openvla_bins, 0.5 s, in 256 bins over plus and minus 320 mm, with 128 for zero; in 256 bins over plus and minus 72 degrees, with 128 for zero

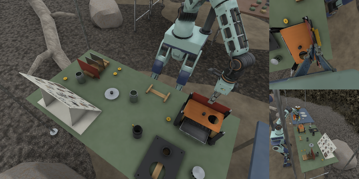R 425 58 813, 0 60 80, 55 -67 50, 3. Base. Camera 866, 0 -60 -80

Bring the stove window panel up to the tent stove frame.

128 114 110 128 128 128 1 128 128 128
